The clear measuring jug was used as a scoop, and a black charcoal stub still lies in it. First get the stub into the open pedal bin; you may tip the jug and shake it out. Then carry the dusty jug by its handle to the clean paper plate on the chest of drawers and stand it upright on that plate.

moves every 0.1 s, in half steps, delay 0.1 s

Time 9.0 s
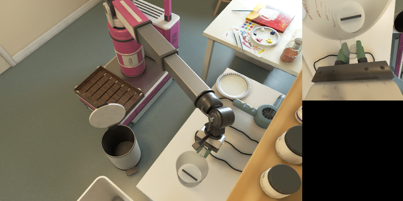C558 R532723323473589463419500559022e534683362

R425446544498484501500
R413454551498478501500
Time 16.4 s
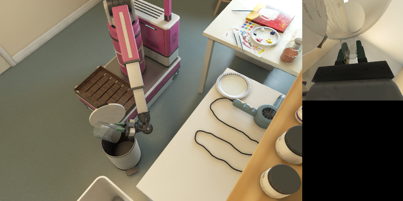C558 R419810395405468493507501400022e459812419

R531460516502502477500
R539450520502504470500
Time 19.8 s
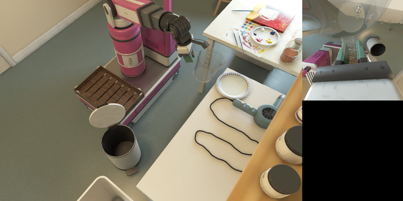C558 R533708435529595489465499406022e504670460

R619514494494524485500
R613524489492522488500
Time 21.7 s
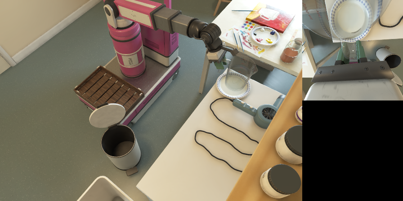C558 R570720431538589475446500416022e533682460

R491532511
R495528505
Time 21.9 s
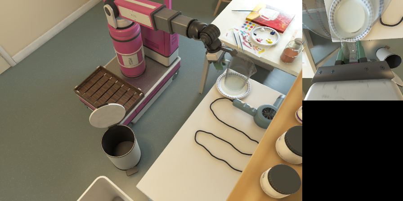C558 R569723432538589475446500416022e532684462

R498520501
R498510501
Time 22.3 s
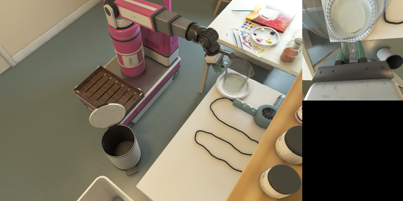C558 R569728433538589475446500416022e532689462

R498498501
hold
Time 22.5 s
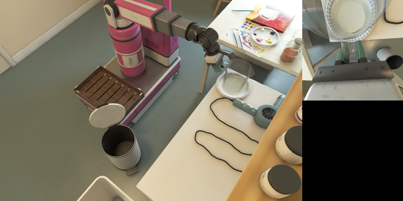C558 R568728433538589475446500416022e532689463

hold
R498498499500500500520
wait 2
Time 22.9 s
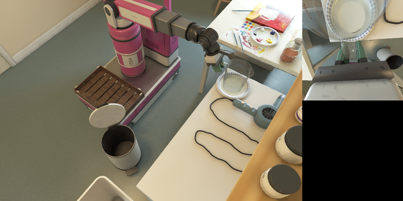C558 R568728433538589475446500416027e532689462

R498498501
R493490504500500500540
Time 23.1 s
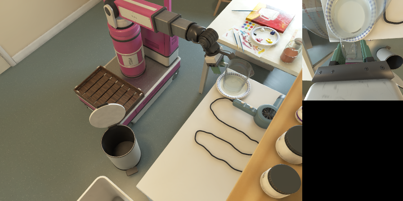C558 R568728433538589475446500416042e532689462

R482474511500500500540
R469452521500500500522
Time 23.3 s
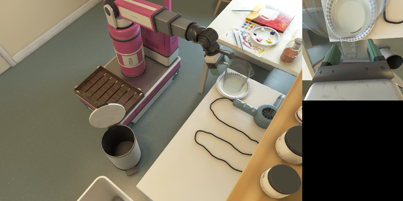C558 R568727433538589475446500416082e531689463

R454430529
R444418536
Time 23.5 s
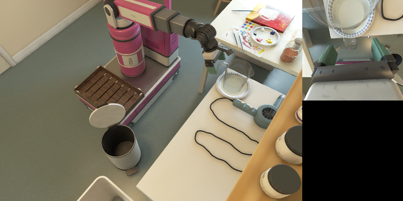C558 R564722435538589475446500416094e529685464

R440412537
R447422533
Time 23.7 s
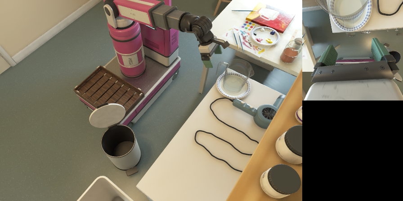C558 R559714439538589475446500416094e524679468

R461440525
R475464515
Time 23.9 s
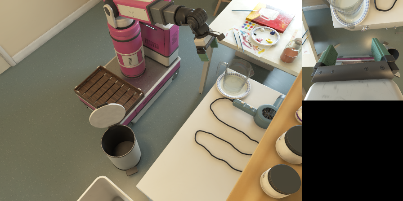C558 R554706442538589475446500416094e519672471

R490482507
hold
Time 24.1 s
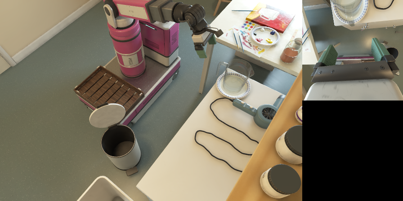C558 R552704444538589475446500416094e517669473

R498496501
hold
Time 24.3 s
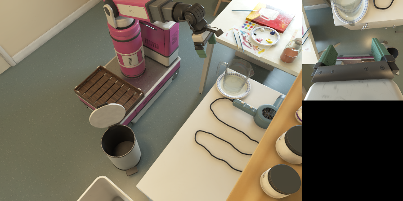C558 R552703444538589475446500416094e516668473

hold
hold
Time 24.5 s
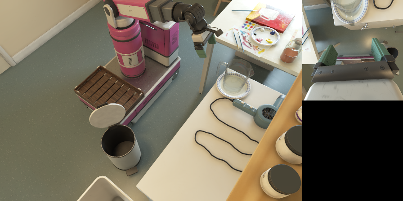C558 R552703444538589475446500416094e516668473

hold
hold
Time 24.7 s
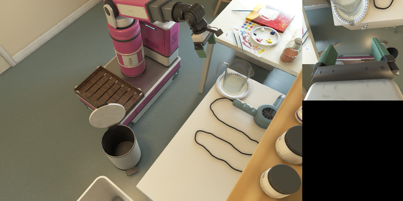C558 R552703444538589475446500416094e516668473

hold
hold
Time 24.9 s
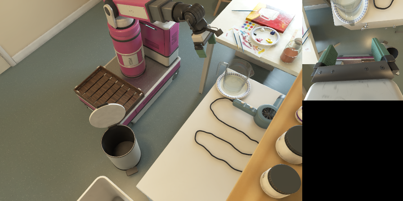C558 R552703444538589475446500416094e516668473

done
